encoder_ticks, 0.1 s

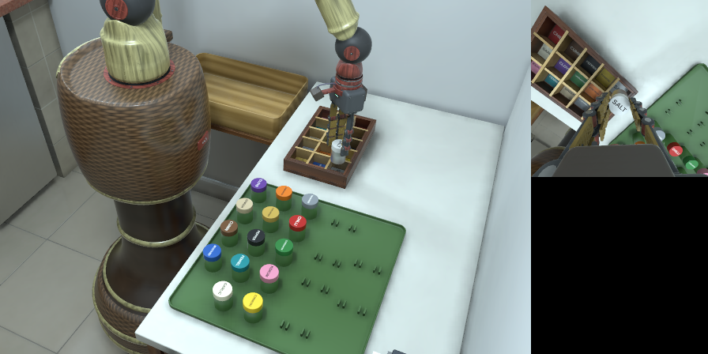R joints -8 22 36 92 -1 29 -33, 565 72 859, -1 -1 -100, 66 -75 0, 39. Torso joints 262. Camera 763 -1010 1702, -26 70 -66, 94 35 0
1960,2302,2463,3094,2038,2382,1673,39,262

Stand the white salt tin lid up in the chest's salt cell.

1959,2313,2469,3089,2048,2366,1666,36,262
